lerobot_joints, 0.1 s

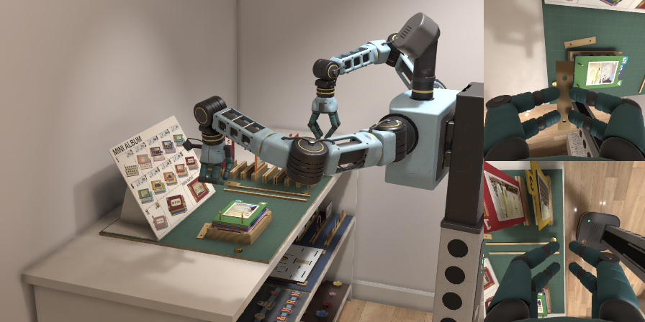R joints 131 40 -117 114 -61 80 56, 406 -130 1039, 0 0 -100, -99 -15 0, 12, tips 19 -14 131, 19 14 131, -19 14 131, -19 -15 131. L joints 87 70 -71 83 -84 102 -67, 489 416 1023, 2 -17 -98, 15 -97 17, 10, tips 19 13 109, 19 -13 109, -19 -13 109, -19 13 109. Torso joints 671. Base. Camera -429 1884 1669, 47 -82 -32, -87 -50 0
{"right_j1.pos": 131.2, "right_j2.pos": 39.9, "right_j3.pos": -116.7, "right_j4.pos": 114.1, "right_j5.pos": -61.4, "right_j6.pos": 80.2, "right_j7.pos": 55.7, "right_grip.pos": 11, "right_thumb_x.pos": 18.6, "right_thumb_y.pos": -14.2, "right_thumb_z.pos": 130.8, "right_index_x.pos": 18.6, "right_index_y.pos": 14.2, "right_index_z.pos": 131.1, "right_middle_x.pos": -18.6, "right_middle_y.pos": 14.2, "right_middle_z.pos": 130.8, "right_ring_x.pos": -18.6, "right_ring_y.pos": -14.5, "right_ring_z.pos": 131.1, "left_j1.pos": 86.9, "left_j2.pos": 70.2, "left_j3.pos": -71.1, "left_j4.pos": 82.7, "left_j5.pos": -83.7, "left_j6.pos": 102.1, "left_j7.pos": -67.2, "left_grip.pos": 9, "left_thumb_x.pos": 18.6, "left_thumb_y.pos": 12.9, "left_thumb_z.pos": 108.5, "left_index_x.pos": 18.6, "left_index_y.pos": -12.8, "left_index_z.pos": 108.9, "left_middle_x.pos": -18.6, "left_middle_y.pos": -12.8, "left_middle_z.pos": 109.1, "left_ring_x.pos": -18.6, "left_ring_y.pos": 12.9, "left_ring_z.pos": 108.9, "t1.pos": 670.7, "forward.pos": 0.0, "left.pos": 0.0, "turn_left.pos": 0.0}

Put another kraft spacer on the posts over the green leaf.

{"right_j1.pos": 130.6, "right_j2.pos": 43.2, "right_j3.pos": -117.8, "right_j4.pos": 109.7, "right_j5.pos": -62.7, "right_j6.pos": 82.9, "right_j7.pos": 49.1, "right_grip.pos": 11, "right_thumb_x.pos": 18.6, "right_thumb_y.pos": -13.3, "right_thumb_z.pos": 130.9, "right_index_x.pos": 18.6, "right_index_y.pos": 13.4, "right_index_z.pos": 131.1, "right_middle_x.pos": -18.6, "right_middle_y.pos": 14.3, "right_middle_z.pos": 130.7, "right_ring_x.pos": -18.6, "right_ring_y.pos": -14.6, "right_ring_z.pos": 131.1, "left_j1.pos": 86.6, "left_j2.pos": 69.5, "left_j3.pos": -70.9, "left_j4.pos": 84.8, "left_j5.pos": -83.4, "left_j6.pos": 101.7, "left_j7.pos": -64.3, "left_grip.pos": 0, "left_thumb_x.pos": 18.6, "left_thumb_y.pos": 10.6, "left_thumb_z.pos": 107.1, "left_index_x.pos": 18.6, "left_index_y.pos": -8.9, "left_index_z.pos": 106.7, "left_middle_x.pos": -18.6, "left_middle_y.pos": -7.8, "left_middle_z.pos": 106.1, "left_ring_x.pos": -18.6, "left_ring_y.pos": 9.1, "left_ring_z.pos": 106.7, "t1.pos": 670.6, "forward.pos": 0.0, "left.pos": 0.0, "turn_left.pos": 0.0}
